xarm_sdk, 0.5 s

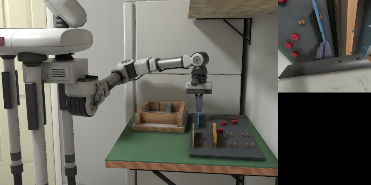R 712 210 954, 0 0 -100, -100 3 0, 3. Base. Camera 654 -1289 1303, -14 97 -18, 99 14 -1
arm.set_servo_cartesian([711.7, 209.6, 953.7, 180.0, -0.1, -91.8])
arm.set_gripper_position(20)
base.move(0.0, 0.0, 0.0)

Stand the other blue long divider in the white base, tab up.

arm.set_servo_cartesian([708.2, 210.5, 983.7, 180.0, 0.0, -91.7])
arm.set_gripper_position(3)
